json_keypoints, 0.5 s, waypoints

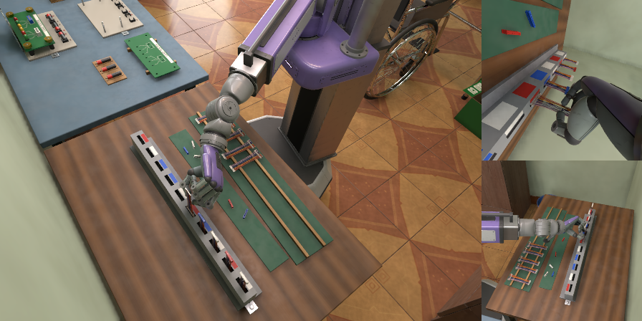R 615 439 910, 88 16 -45, -18 98 0, 0, tips 17 33 104, 18 61 104, 6 35 81, -9 30 74, -18 31 66. Base. Camera 703 803 1593, -30 -50 -81, -90 43 7
{"arm": {"points": [510.0, 419.5, 964.3, 616.9, 429.4, 909.9, 613.3, 449.1, 909.9], "thumb": [17.5, 33.1, 104.0], "index": [18.4, 61.3, 104.3], "middle": [6.3, 34.9, 81.5], "ring": [-8.5, 30.0, 74.0], "little": [-17.6, 31.3, 66.1]}, "base": [0.0, 0.0, 0.000]}

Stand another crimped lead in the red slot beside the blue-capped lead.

{"arm": {"points": [509.4, 419.4, 933.4, 616.5, 429.1, 879.2, 612.7, 449.2, 879.2], "thumb": [17.5, 33.1, 103.7], "index": [18.5, 60.0, 103.8], "middle": [6.1, 34.6, 81.9], "ring": [-8.7, 29.8, 72.9], "little": [-16.8, 31.6, 66.6]}, "base": [0.0, -0.2, 0.000]}
